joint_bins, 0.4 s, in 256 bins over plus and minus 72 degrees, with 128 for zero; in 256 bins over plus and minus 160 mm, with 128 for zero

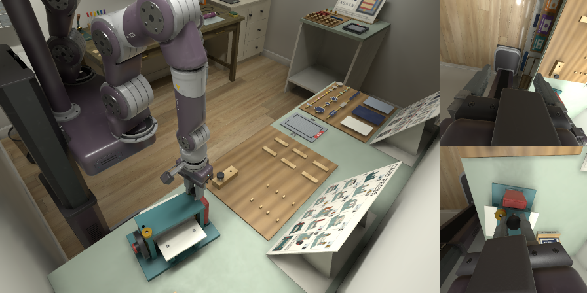R joints 76 7 42 128 5 2 -91, 111 -393 1030, 0 0 -100, 17 -99 0, 28. L joints -33 13 42 73 0 53 33, 413 -42 1147, 0 0 -100, 0 -100 0, 94. Torso joints 864. Base. Camera -198 -769 1679, 53 49 -69, 71 -70 5

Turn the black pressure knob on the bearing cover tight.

128 132 124 130 187 126 153 1 128 128 129 127 128 128 128 255 129 128 128 128
